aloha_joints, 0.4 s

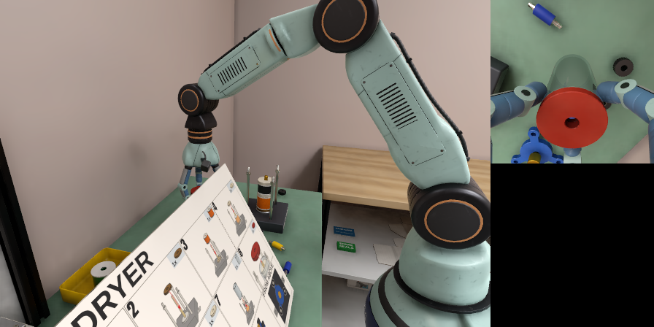R joints 9 20 93 2 57 -12, 487 -79 107, 0 0 -100, 100 2 0, 52, tips 0 -34 146, 29 16 146, -30 17 146. Torso joints 223. Base. Camera 203 543 448, 24 -91 -35, -96 -27 3
[0.162, 0.342, 1.629, 0.037, 1.001, -0.201, 0.37, 0.000, -0.034, 0.146, 0.029, 0.016, 0.146, -0.030, 0.017, 0.146, 0.223, 0.000, 0.000, 0.000]

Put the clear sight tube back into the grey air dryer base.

[0.190, 0.241, 1.563, 0.039, 1.169, -0.224, 0.26, 0.000, -0.024, 0.144, 0.016, 0.009, 0.142, -0.017, 0.010, 0.142, 0.223, 0.000, 0.000, 0.000]
